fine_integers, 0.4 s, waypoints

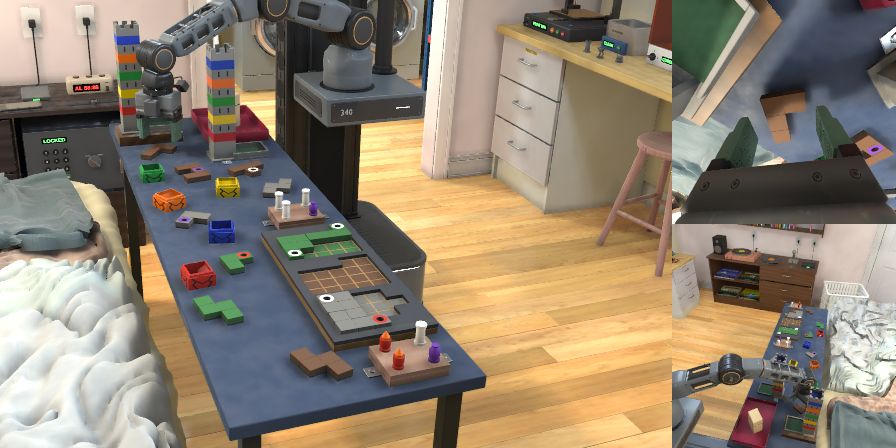R 289 -578 49, -1 0 -100, 58 81 0, 72. Base. Camera 2216 -902 707, -84 34 -42, 37 93 3
28867,-57796,4856,-9587,-29835,8,7226,0,0,0

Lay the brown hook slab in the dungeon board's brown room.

29109,-57798,2819,-9614,-29918,4,7226,-3,0,-3
